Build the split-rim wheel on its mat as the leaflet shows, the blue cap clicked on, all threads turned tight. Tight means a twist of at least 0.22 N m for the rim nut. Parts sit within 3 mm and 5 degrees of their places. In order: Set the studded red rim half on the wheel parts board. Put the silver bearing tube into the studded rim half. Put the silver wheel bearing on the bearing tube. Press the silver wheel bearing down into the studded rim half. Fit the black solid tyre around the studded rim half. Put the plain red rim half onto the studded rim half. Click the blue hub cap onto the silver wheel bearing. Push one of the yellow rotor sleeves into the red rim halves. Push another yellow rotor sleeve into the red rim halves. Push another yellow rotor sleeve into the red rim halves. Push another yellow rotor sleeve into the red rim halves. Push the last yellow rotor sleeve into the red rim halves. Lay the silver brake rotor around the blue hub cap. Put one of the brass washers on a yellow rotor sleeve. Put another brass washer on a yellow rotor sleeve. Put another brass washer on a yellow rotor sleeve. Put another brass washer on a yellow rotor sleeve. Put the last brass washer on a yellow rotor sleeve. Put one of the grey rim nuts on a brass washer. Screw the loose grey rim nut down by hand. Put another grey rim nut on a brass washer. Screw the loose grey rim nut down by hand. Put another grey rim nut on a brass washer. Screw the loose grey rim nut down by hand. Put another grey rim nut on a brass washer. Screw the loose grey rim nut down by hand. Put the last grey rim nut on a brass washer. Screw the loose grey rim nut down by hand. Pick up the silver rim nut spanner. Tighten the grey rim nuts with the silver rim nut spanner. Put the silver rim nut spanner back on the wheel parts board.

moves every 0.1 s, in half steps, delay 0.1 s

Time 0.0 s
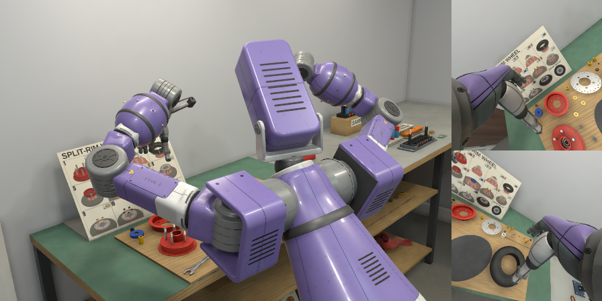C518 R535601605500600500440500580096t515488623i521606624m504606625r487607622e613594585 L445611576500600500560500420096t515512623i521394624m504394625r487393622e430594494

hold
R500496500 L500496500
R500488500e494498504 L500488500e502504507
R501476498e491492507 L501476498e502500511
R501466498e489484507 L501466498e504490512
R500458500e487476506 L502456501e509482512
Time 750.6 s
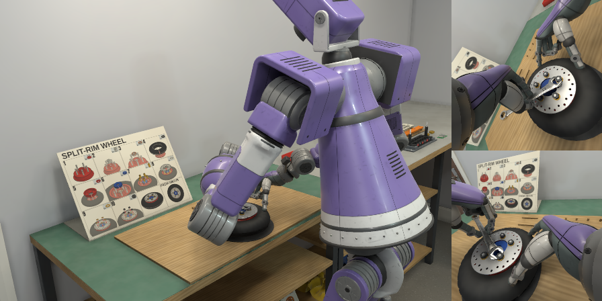C518 R514666600452576456431498572072t520484621i516600625m506543574r490540566e628616606 L492658582482598497513499401008t517465624i524442625m507442625r490457555e488624487

hold
Ri497492501 Lt502479493
hold
hold
hold
hold
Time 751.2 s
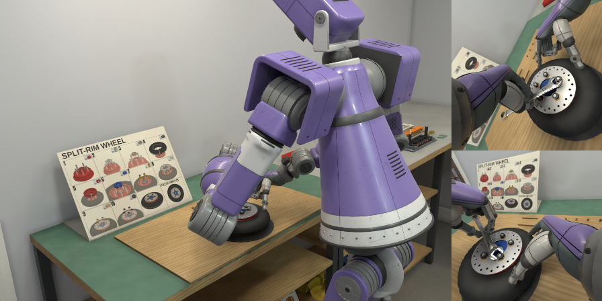C518 R514666600452576456431498572072t520484621i515600625m506543574r490540566e628616606 L492658582482598497513499401008t516465625i524442625m507442625r490457555e488624487

hold
Ri498491502
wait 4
Ri498492501
hold
Ri498493501
hold
hold
Ri497492502
hold
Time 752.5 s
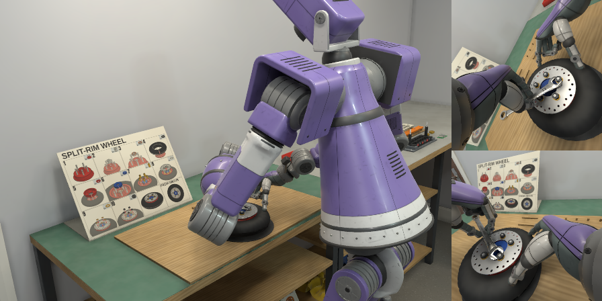C518 R514666600452576456431498572072t520484621i515600625m506543574r490540566e628616606 L492658582482598497513499401008t516465625i524442625m507442625r490457555e487624487

Ri497491502 Lt501479492
Ri497492501
R503524497i497493501 L503502503
R501524499i497495500 L507504505
Ri497497500 L510504505
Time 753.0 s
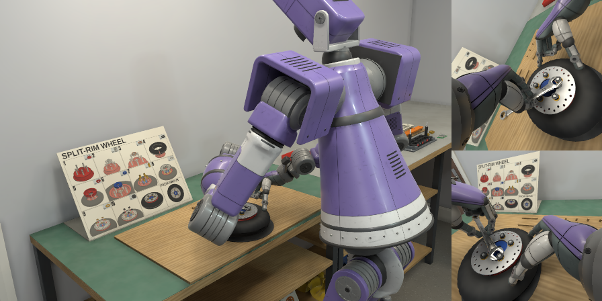C518 R514666600452576456431498572072t520484621i515598626m506543574r490540566e628616606 L493658582482598497513499401008t515465625i524442625m507442625r490457555e488624488

Ri497499500 L507504505
Ri497501499 L504504504500502500500
Ri497502499 L500502506500508500500
Ri497502499 L497500511500516500500
Ri496503498 L496500517500524500500
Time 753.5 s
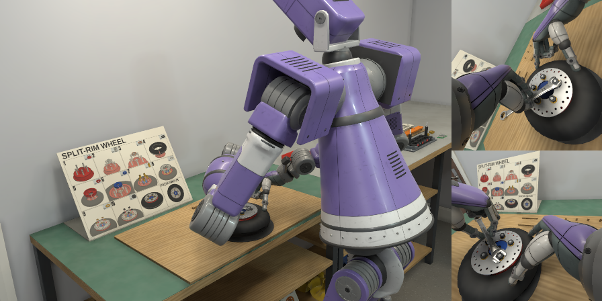C518 R514666600452576456431498572072t520484621i515600626m506543574r490540566e628616606 L493658583481598498508499400008t515465625i524442625m507442625r490457555e487624489

Ri496503498 L496500520500530500500
Ri496504498 L498500521500532500500
Ri496505498 L499500523501532499500
Ri496506498 L501502521500532497500
Ri496506497 L502502523499532499500
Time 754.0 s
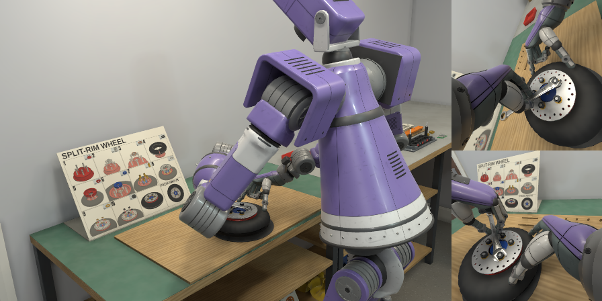C518 R514667599452576456430498572072t520485621i515602625m506543574r490540566e628616607 L493658588482598503480499402008t515466625i524442625m507443625r490457555e481619491

Ri496506497 L503500521500532500500
Ri496506497 L504500519501526499500m499507496
Ri496507497 L502500514501518499500
Ri496507496 L502500511500510500500
Ri496508496 L501500507500504500500
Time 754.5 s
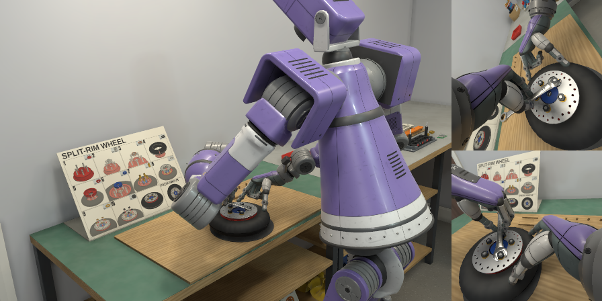C518 R514667599453576455431499572075t522485621i513607623m506543574r490540566e628615607 L494658592482598507461499408008t516466625i524442625m506443625r490457555e478616495

Ri498504498
Rt491508502i500503499
Ri501501500 L503500506501504499500
Ri502499501 L504500513501516499500i498510496m499506497
L505500517500524500500
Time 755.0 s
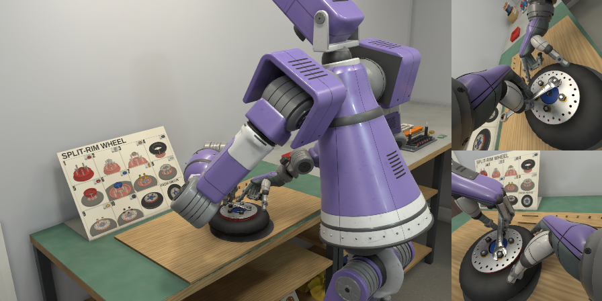C518 R514668599454576454430502572077t523485621i512610621m506543574r490540566e627615608 L494658593483598508456500410008t516466625i524443625m506443624r490457555e477616496

Rt491507501i503497501 L504500516500516500500
Ri503496502 Lm500505498
Ri503495503
Rt490507502i504494503 Lt500477491i498508497m500503499
Ri504493503
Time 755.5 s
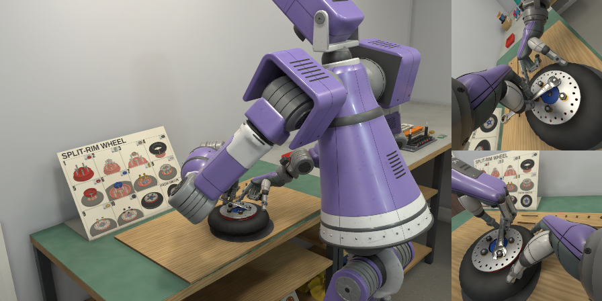C518 R514668600454576455431501572077t525485621i513609622m506543574r490540566e627615607 L494658594483598509450499414008t516468625i524443625m506445624r490457555e476615498

Ri504493503
Ri504493503 L503500503501498499500i499508497
L503500503501496499500t499476491
Ri504493503 L500498503500494500500
Rt490509502i503492503 L501498501500494500500
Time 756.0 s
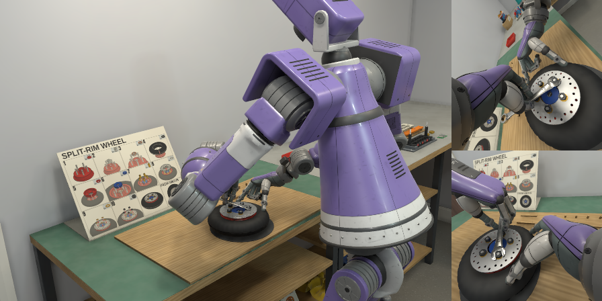C518 R514668600453576455431501573077t526483621i515608623m506543574r490540566e627616607 L494658594483598508452499412008t515467625i524443625m506444624r490457555e477615497

L501498501500494500500
R500508494 L500500500500494500500
R500496494i502491503 L499500499500494500500
R500484494t490509502 L499500499500492500500
R500472494t491507502 L499498499500492500500
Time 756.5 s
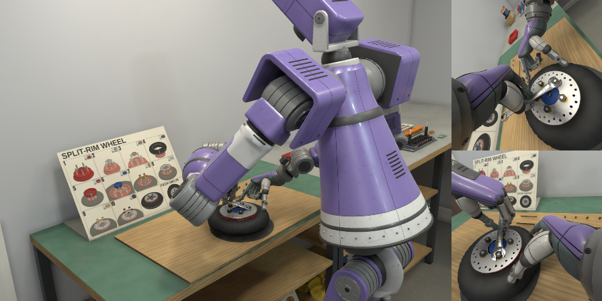C518 R514666600454577455431501573070t519488622i516603625m506543574r490540566e627615607 L494658593483598507457499410008t515466624i524442625m506443625r490457555e477616496

R503466494t494504501i502495502 L499498499500494500500
R501462499t498498501i500505499 L497500497500494500500
R500468500t498497500i498509497 L497500497500494500500i498511496m500507497
R499482501i498508497 L497500497500494500500
Rt502498500 L497500497500494500500
